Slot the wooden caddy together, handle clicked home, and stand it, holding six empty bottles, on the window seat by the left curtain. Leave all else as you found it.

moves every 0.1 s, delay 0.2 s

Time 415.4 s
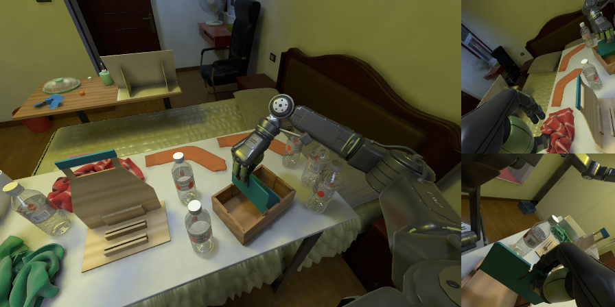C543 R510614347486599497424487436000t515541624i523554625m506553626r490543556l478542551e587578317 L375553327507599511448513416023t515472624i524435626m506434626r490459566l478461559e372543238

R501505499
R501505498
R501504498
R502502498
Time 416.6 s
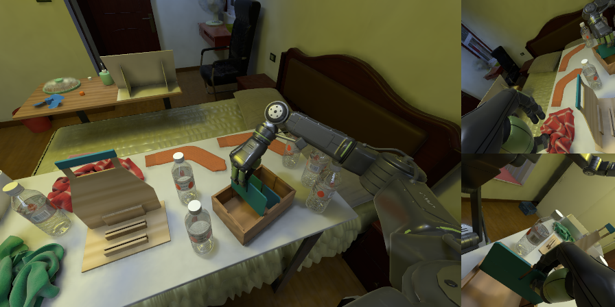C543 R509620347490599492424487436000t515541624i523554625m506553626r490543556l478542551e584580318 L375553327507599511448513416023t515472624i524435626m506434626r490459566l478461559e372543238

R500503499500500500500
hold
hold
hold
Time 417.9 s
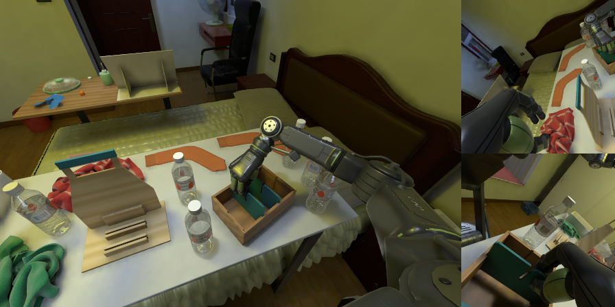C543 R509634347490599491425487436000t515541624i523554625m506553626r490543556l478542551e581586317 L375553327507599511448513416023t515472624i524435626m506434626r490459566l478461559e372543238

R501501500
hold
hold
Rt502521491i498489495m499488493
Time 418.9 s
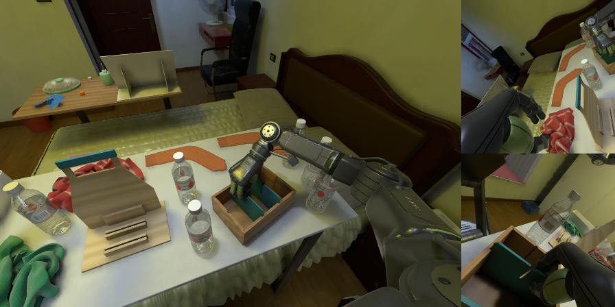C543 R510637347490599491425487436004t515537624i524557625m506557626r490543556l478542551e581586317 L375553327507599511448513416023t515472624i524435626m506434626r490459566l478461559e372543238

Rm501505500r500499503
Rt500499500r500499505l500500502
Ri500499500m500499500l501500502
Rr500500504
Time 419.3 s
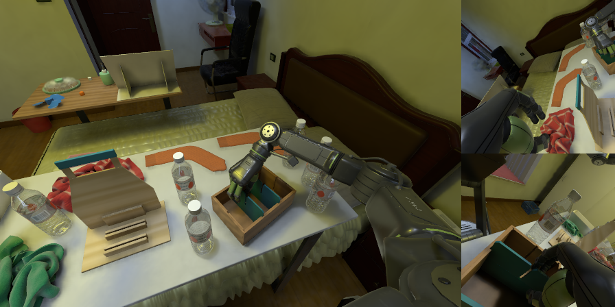C543 R509637347490599491425487436030t515524624i524570625m507570625r490540562l478539556e581586317 L375553327507599511448513416023t515472624i524435626m506434626r490459566l478461559e372543238

Rl500500502
R501493499r500500501l500500502
R501483499
R500476499500502500500l500500502
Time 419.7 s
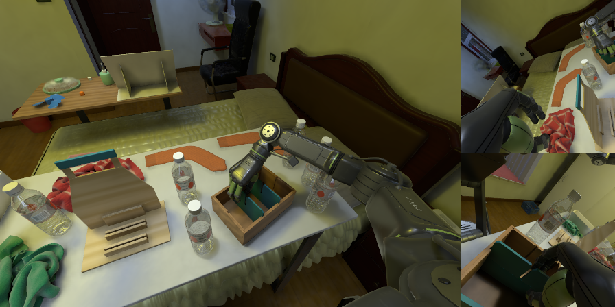C543 R509637347490599491425487436030t515524624i524569625m506569625r490540565l479539558e582586317 L375553327507599511448513416023t515472624i524435626m506434626r490459566l478461559e372543238

R499474499500504500500
R496471498500508500500
R489468498500513500500
R482467497500517500500
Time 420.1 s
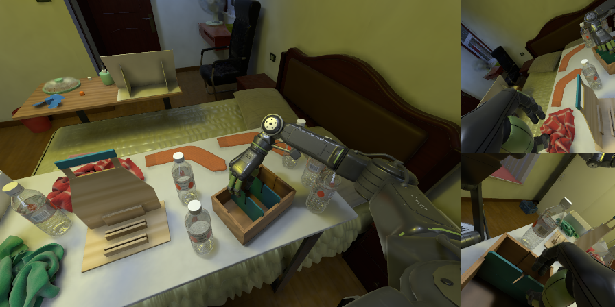C543 R509627347490599492422487439029t515524624i524569625m506569625r490540566l478539560e584582317 L375553327507599511448513416023t515472624i524435626m506434626r490459566l478461559e372543238

R477468497500518500500
R474470496500518500500
R471473496500518500500
R469475496500518500500e491490508
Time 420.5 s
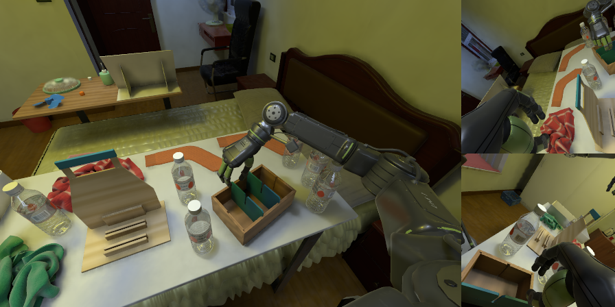C543 R500613347489599495409488460029t515524624i524569625m506569625r490540566l478539560e585579318 L375553327506599511448513416023t515472624i524435626m506434626r490459566l478461559e372543238

R469475497500519500500
R469475497500519500500
R468476496499518501500
R467476497500518501500
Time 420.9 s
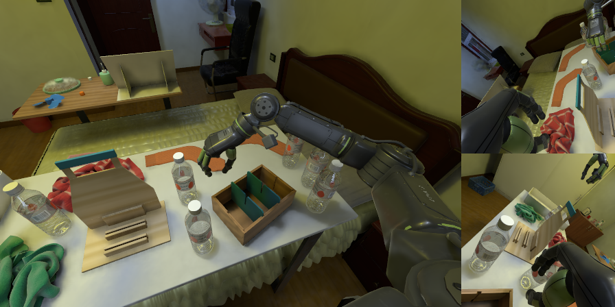C543 R486602346488599499402488487029t515524624i524569625m506569625r490540566l478539560e581575322 L375553327507599511448513416023t515472624i524435626m506434626r490459566l478461559e372543238

R468478497500518500500
R468478497500519500500
R467478497500519500500
R466478497500519500500
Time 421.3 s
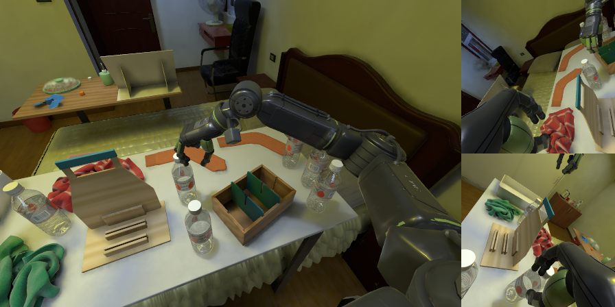C543 R472593345488599502402488514029t515524624i524569625m506569625r490540566l478539560e570570327 L375553327507599511448513416023t515472624i524435626m506434626r490459566l478461559e372543238

R467479497500518500500
R466481497500518500500
R465482497500519500500
R465484496500519500500e456481501
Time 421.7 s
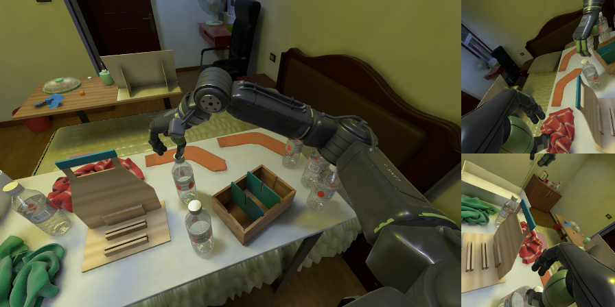C543 R457584344489599505409488541029t515524624i524569625m506569625r490540566l478539560e554563330 L375553327507599511448513416023t515472624i524435626m506434626r490459566l478461559e372543238

R464485495500518500500
R463488495500518500500
R463490494500518500500
R463493494500518500500
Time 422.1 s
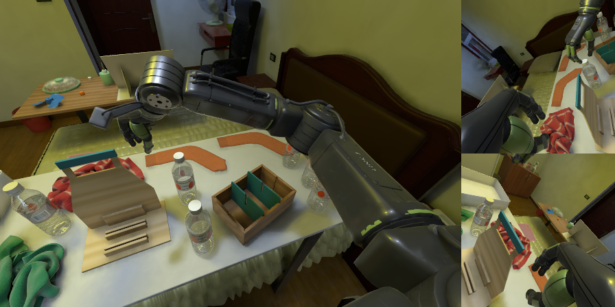C543 R440577343491599508424488564029t515524624i524569625m506569625r490540566l478539560e534555329 L375553327507599511448513416023t515472624i524435626m506434626r490459566l478461559e372543238

R462496493500518500500e452481481
R463499493501518500500e454473477
R464500493501517500500e455473472
R469500493500515501500e458476470
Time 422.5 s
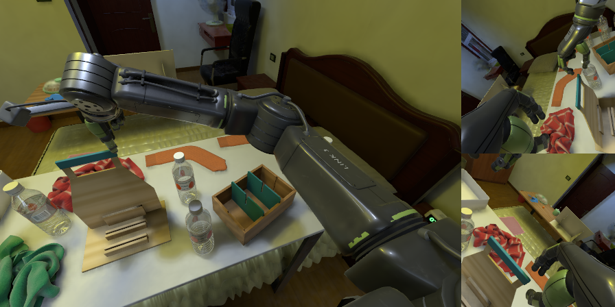C543 R423575341494599510445489582029t515524624i524569625m506569625r490540566l478539560e513547321 L375553327507599511448513416023t515472624i524435626m506434626r490459566l478461559e373543238

R478500494500511501500e467486474
R488500497501507500500
hold
hold
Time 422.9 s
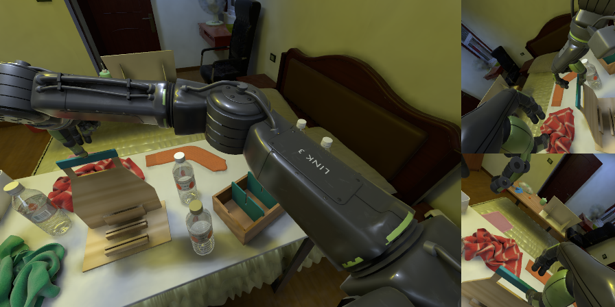C543 R411575339496599511462488592029t515524624i524569625m506569625r490540566l478539560e500540311 L375553327507599511448513416023t515472624i524435626m506434626r490459566l478461559e373543238

hold
hold
R504506497500501501500t500505500i500495500m500495500
R507514496
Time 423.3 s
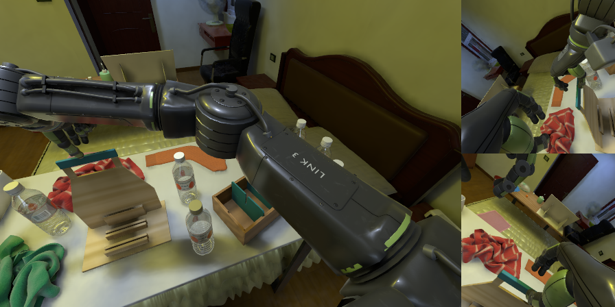C543 R410575339496599512464488592029t515524624i524569625m506569625r490540566l478539560e499540311 L375553327506599511448513416023t515472624i524435626m506434626r490459566l478461559e373543238

R507519498500501501500t500505500i500495500m500495500
R504519499t500504500i500495500m500495500
R502511499t500504500i500495500m500495500
Rt500504500i500495500m500495500
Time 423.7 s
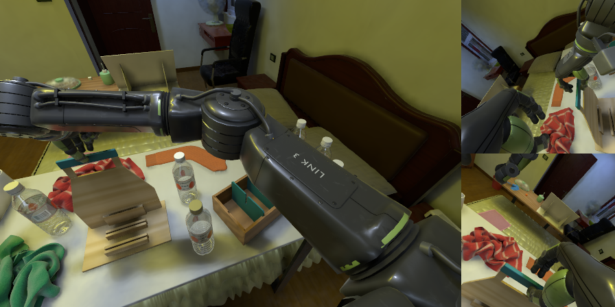C543 R412582338495599512465487593019t515530624i524564625m506564625r490540566l478539560e501544313 L375553327507599511448513416023t515472624i524435626m506434626r490459566l478461559e373543238

Rt500504500i500495500m500495500
Rt500504500i500495500m500495500
Rt500504500i500494500m500494500
Rt500504500i500494500m500494500
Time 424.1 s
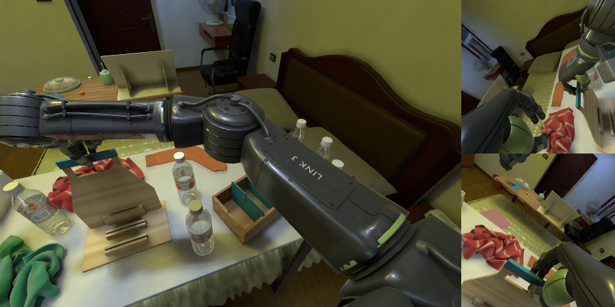C543 R412584338495599512465487593007t515535624i524557626m506557626r490540566l478539560e501545313 L375553327507599511448513416023t515472624i524435626m506434626r490459566l478461559e373543238

Rt501507498i499496499m500496498l501500499
Rt503524490i497490495m499490494r500501498l501500498
Rt505538480i495484491m498484489r500500497l501500497
R502497499t506540476i495480489m498481488
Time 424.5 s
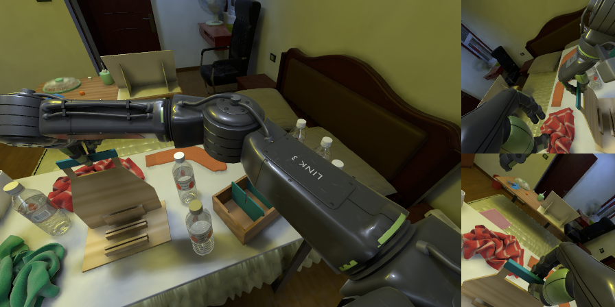C543 R412584338495599512465487593003t515535625i524554626m507554626r490540566l479539560e501545313 L375553327507599511448513416023t515472624i524435626m506434626r490459566l478461559e373543238

R502486499t506539477i497478489m498480487r500500497l500500497
R502474500m498480488r500500497
R502469499l500500498e498481494
R502467498t505538478r500500497l501501498e499475492
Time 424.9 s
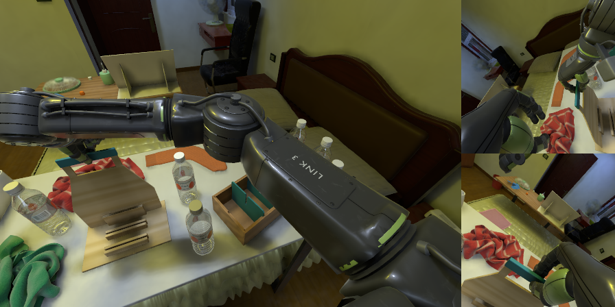C543 R412580338495599512465487593001t515538624i522554625m506554625r491540562l479539556e501542313 L375553327507599511448513416023t515472624i524435626m506434626r490459566l478461559e373543238

R503464497500499500500e499473491
R507463495500498500500r499501497l500501498e503476494
R521466487500497500500e518474504
R536473480500496500500e533477514
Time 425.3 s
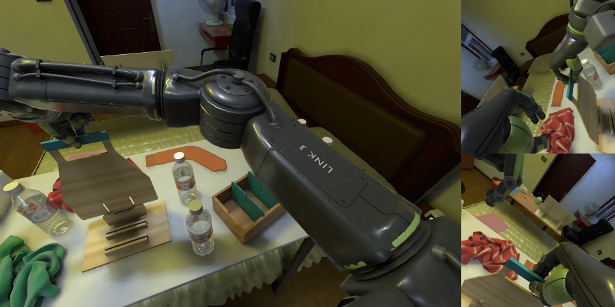C543 R412566337495599512464487592001t515538624i522554625m506554625r491540559l479540554e502531310 L375553327507599511448513416023t515472624i524435626m506434626r490459566l478461559e373543238

R549482481500496500500r500501499l500501498e541488521
R555490486499496500500
R557494493499495499500
R557495500500495499500r500501499
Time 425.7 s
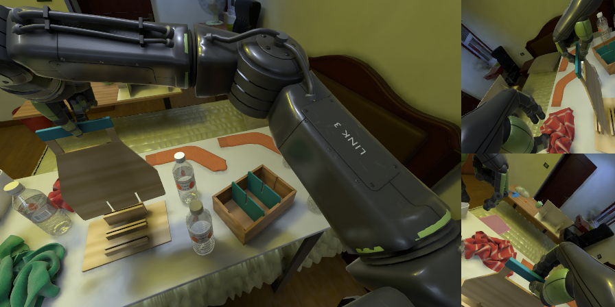C543 R428556330494599512459487590001t515538624i522554625m506554625r490541557l478541552e520524319 L375553327507599511448513416023t515472624i524435626m506434626r490459566l478461559e373543238

R557496505500496499500
R557496509499496500500e556506512
R556496513499496500500e556508508
R555496515499496499500e556510504
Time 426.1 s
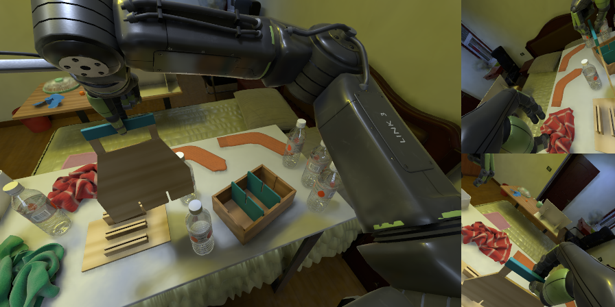C543 R455554332493599511452487587001t515538624i522554625m506554625r490542556l478542551e543526326 L375553327507599511448513416023t515472624i524435626m506434626r490459566l478461559e372543238

R554496516499495499500e555511499
R554496517500495500500
R554497518500496500500
R554498517500496499500
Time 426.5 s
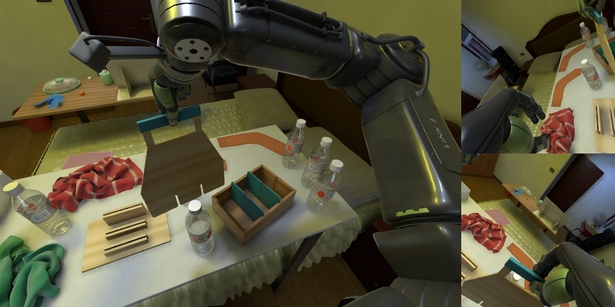C543 R475553338493599510447488584001t515538624i522554625m506554625r490542556l478542551e568531326 L375553327507599511448513416023t515472624i524435626m506434626r490459566l478461559e372543238

R554499516500496499500t504538478i496479489r499501500
R555501515500496500500
R553503511500496500500e546516475
R550505508500496500500i495480490e543514472
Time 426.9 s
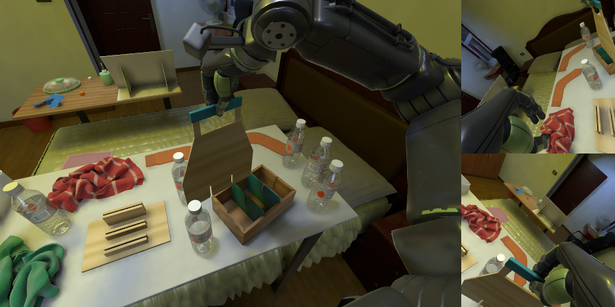C543 R498553345493599509442488580001t515538624i523554625m506554625r490543556l478542551e590539318 L375553327507599511448513416023t515472624i524435626m506434626r490459566l478461559e372543238

R540505504499497500500
R528505502499498499500
R514503500500499499500
hold
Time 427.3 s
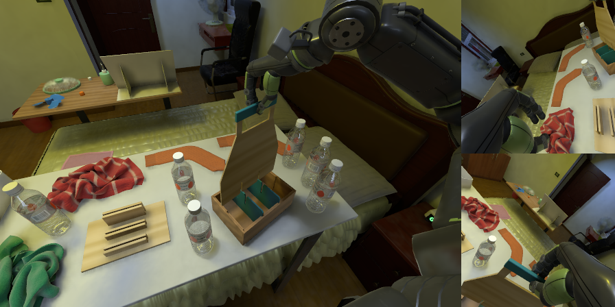C543 R517556349492599508438489577001t515538624i523554625m506554625r489543556l478542551e604544308 L375552327506599511448513416023t515472624i524435626m506434626r490459566l478461559e371543238

hold
hold
hold
hold
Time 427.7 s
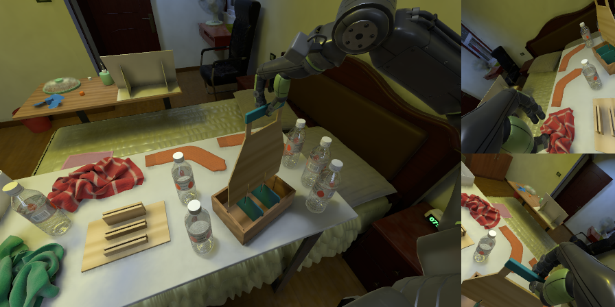C543 R520556349493599508437489577001t515538624i523554625m506554625r489543556l478542551e605544308 L375553327507599511448513416023t515472624i524435626m506434626r490459566l478461559e372543238

R500500499
R499502500500501500500
R498503501500502500500
R498503501500502500500
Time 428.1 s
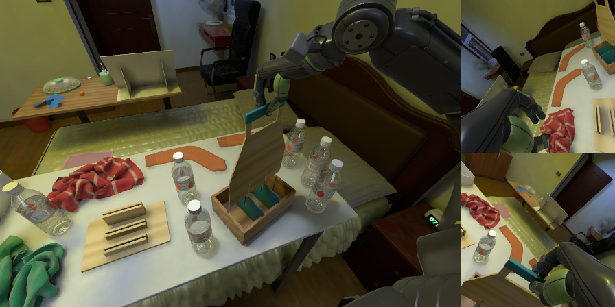C543 R519557349493599508437489577001t515538624i523554625m506554625r489543556l478542551e605544308 L375552327506599511448513416023t515472624i524435626m506434626r490459566l478461559e372543238

R499504499
R501504499
R501503499
R501503499
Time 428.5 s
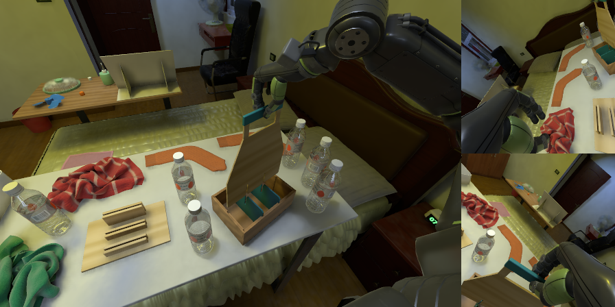C543 R519559349493599508439489578001t515538624i523554625m506554625r489543556l478542551e605545308 L375553327507599511448513416023t515472624i524435626m506434626r490459566l478461559e372543238

R501504499
R501504499
R501504499
R501504499t503538479m499479487
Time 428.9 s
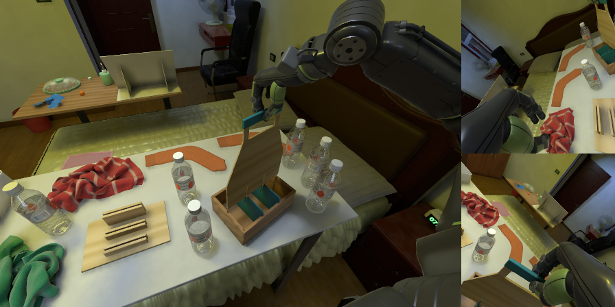C543 R519561350493599508439489578001t515538624i523554625m506554625r489543556l478542551e606546308 L375553327506599511448513416023t515472624i524435626m506434626r490459566l478461559e372543238

R500504498
R500502498
hold
hold
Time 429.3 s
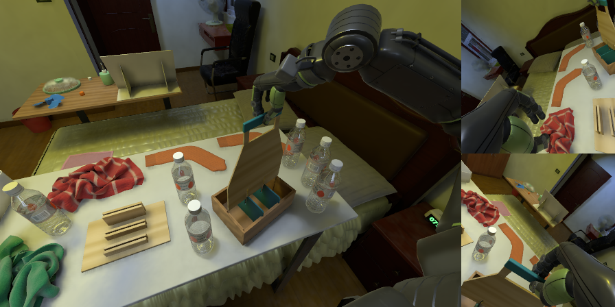C543 R519563349493599508439489578001t514538624i523554625m506554625r489543556l478542551e606547307 L375553327506599511448513416023t515472624i524435626m506434626r490459566l478461559e372543238

R501500499
R501501499500501501500
R501502499
R501504499
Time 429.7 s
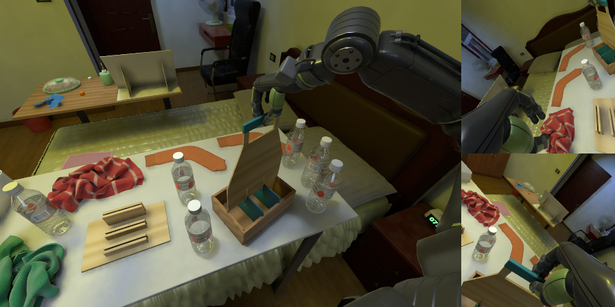C543 R519564349493599508439489579001t514538624i523554625m506554625r489543556l478542551e606547307 L375553327506599511448513416023t515472624i524435626m506434626r490459566l478461559e372543238

R501505499
R501504499
R500504499
R500505499
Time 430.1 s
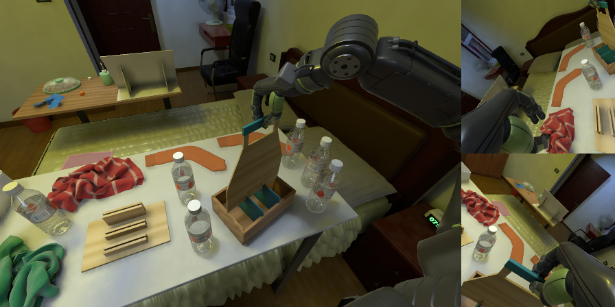C543 R519566350492599508440489579001t514538624i523554625m506554625r489543556l478542551e607548306 L375553327506599511448513416023t515472624i524435626m506434626r490459566l478461559e372543238

hold
R501501499
hold
hold
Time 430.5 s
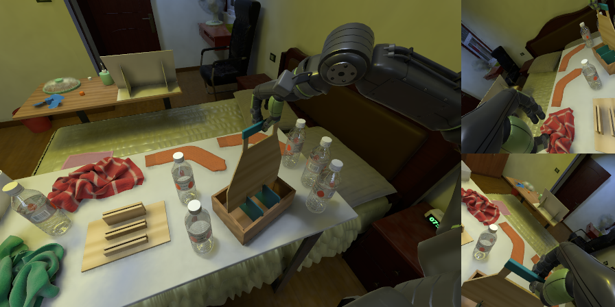C543 R519568350492599508440489579001t514538624i523554625m506554625r489543556l478542551e607548306 L375553327506599511448513416023t515472624i524435626m506434626r490459566l478461559e372543238

hold
R502507497501500500500
R502516496
R502521496
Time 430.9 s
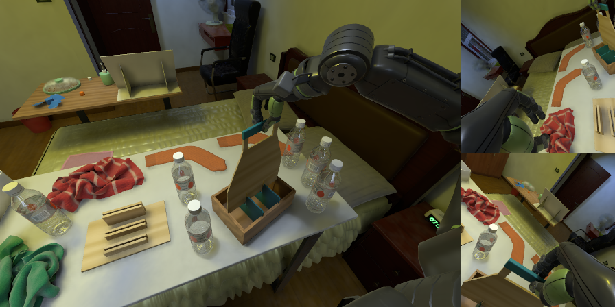C543 R519569349492599509440488579001t514538624i523554625m506554625r489543556l478542551e608549306 L375553327507599511448513416023t515472624i524435626m506434626r490459566l478461559e372543238

R502521498
R501521498501500500500
R500519499
R500515499
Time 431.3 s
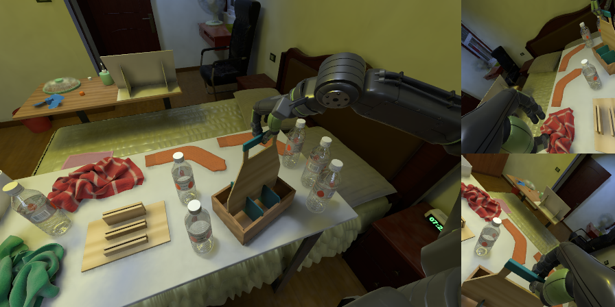C543 R519579349492599510440488579001t514538624i523554625m506554625r489543556l478542551e610552304 L375552327506599511448513416023t515472624i524435626m506434626r490459566l478461559e372543238

R501512499
R501510499
R501509499
R500510498
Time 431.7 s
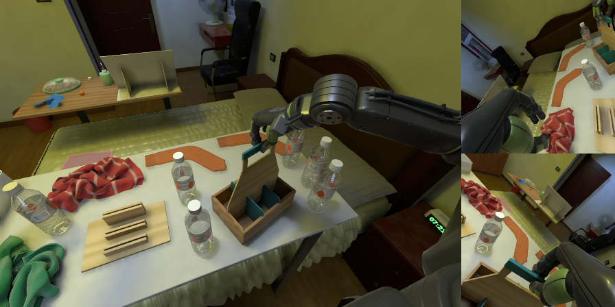C543 R519585349492599510440487579001t514538624i523554625m506554625r489543556l478542551e611553303 L375553327506599511448513416023t515472624i524435626m506434626r490459566l478461559e372543238

R500513498499500500500
R501513498
Rt507539478i495479490m499480488
hold
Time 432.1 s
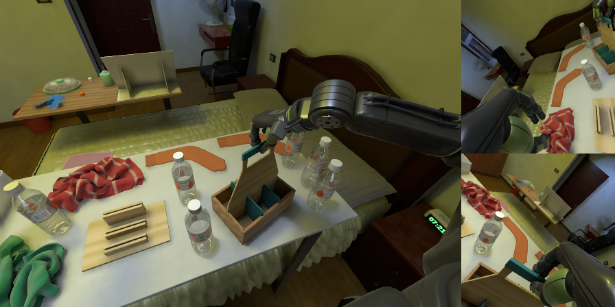C543 R519586350491599512440485578000t514539624i523554625m506554625r489543556l478542551e611554303 L374552327506599511448513416023t515472624i524435626m506434626r490459566l478461559e372543239

hold
R500506498
R500501498
R500497498e499496502
R500493498e499495501
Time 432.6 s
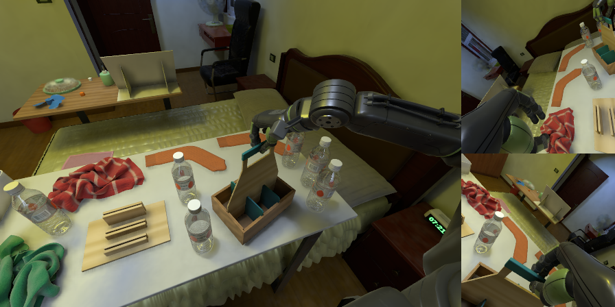C543 R519585349492599511440486579000t515538624i525553626m506554625r489543556l478542551e611554303 L374553327507599511448513416023t515472624i524435626m506434626r490459566l478461559e372543239

hold
hold
hold
hold
